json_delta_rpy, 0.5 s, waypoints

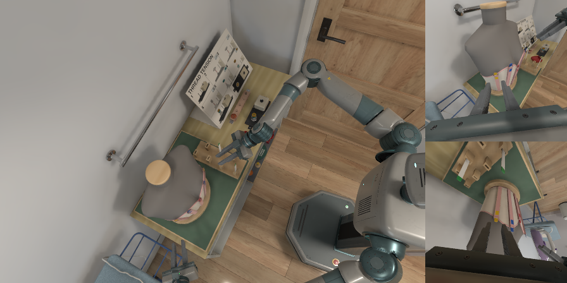R 747 7 348, 63 50 -60, -60 80 4, 30. L 780 428 367, 48 -64 -60, -78 -62 4, 30. Base. Camera 491 353 1571, 24 -32 -92, -93 -35 -13

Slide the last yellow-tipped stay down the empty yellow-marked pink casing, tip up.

{"right": {"position": {"x": -5.7, "y": -4.0, "z": 5.2}, "rotation": {"roll": -0.1, "pitch": 0.3, "yaw": 0.1}}, "left": {"position": {"x": 0.6, "y": -0.1, "z": -0.8}, "rotation": {"roll": 0.1, "pitch": 0.2, "yaw": 0.3}}, "base": {"forward": 0.3, "left": 0.6, "turn_left": 0.0}}
